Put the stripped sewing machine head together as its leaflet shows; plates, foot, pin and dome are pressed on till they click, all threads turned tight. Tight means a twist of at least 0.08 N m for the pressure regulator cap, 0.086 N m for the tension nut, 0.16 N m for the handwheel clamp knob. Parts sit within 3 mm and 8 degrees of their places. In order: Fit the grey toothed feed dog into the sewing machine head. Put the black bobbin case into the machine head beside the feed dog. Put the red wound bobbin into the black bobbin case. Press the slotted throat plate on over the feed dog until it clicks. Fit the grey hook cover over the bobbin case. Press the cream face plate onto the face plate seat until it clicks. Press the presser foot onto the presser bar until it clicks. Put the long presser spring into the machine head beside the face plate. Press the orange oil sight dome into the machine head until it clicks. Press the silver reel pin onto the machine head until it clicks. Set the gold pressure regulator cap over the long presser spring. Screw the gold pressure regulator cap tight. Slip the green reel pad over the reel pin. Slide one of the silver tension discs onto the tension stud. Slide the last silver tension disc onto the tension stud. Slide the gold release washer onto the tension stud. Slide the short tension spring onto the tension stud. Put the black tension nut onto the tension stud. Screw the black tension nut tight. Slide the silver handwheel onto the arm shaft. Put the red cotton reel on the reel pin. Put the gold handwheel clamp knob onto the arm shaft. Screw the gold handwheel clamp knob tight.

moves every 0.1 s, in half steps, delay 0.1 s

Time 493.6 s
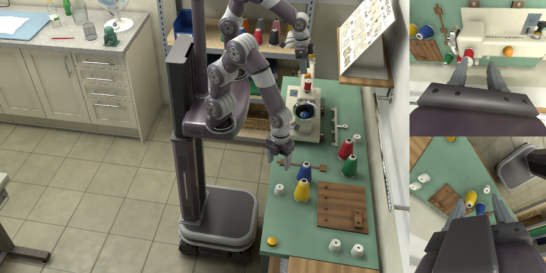C543 R560798521504600496423506564061e527687555 L604766643518598492536501593043e532680667

R490580430500514503500 L452502591505472510500
R490580430500514503500 L455510581504474504500
R489580431499514501500 L462514570504476501500
R487578433499514501500 L472514553504482501500
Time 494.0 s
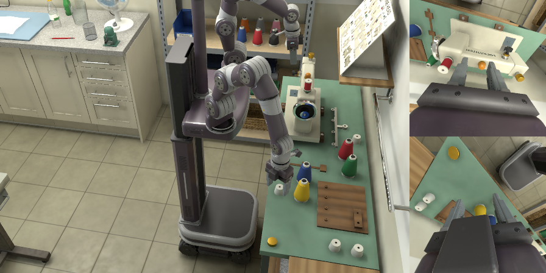C543 R558818504501600498431502573065e537703533 L593765664514599498514500599043e521680669

R487580433499514501503 L480512538504488501500
R486580434500514500500 L487508523
R485578436500514500500 L491504516503496500500
R486574440497512500500
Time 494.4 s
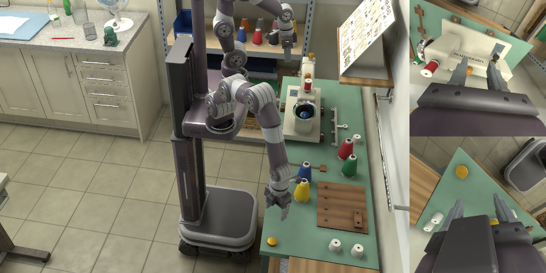C543 R556833491500600500439500579068e538715522 L589768670514599500507499600043e519680669

R488566447497510500500
R490550459499508499500
R493534472499506499500
R495520485497504500500
